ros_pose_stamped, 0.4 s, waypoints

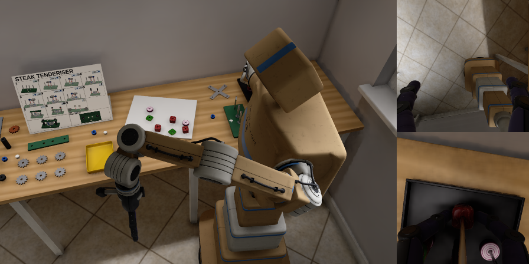R -128 -751 43, 7 -22 -97, -96 -29 0, 32, tips 0 -24 146, 0 25 146. L 482 256 438, 0 0 -100, 0 -100 0, 126, tips 0 75 146, 0 -74 147. Base. Camera 347 701 1336, -6 -63 -77, -100 8 1
right_pose: {position: {x: -0.1277, y: -0.7513, z: 0.0428}, orientation: {x: 0.799, y: -0.591, z: 0.093, w: 0.067}}
right_gripper: {position: 0.0325}
right_thumb: {thumb_x: 0.0000, thumb_y: -0.0244, thumb_z: 0.1463}
right_index: {index_x: 0.0000, index_y: 0.0247, index_z: 0.1465}
left_pose: {position: {x: 0.4820, y: 0.2562, z: 0.4375}, orientation: {x: -1.000, y: 0.000, z: 0.001, w: 0.001}}
left_gripper: {position: 0.1261}
left_thumb: {thumb_x: 0.0000, thumb_y: 0.0745, thumb_z: 0.1460}
left_index: {index_x: 0.0000, index_y: -0.0741, index_z: 0.1465}
base: {forward: 0.0000, left: 0.0000, turn_left: 0.000}

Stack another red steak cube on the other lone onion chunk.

right_pose: {position: {x: -0.1278, y: -0.7507, z: 0.0485}, orientation: {x: 0.798, y: -0.591, z: 0.093, w: 0.067}}
right_gripper: {position: 0.0376}
right_thumb: {thumb_x: 0.0000, thumb_y: -0.0274, thumb_z: 0.1463}
right_index: {index_x: 0.0000, index_y: 0.0268, index_z: 0.1465}
left_pose: {position: {x: 0.4820, y: 0.2562, z: 0.4373}, orientation: {x: -1.000, y: 0.000, z: 0.002, w: 0.000}}
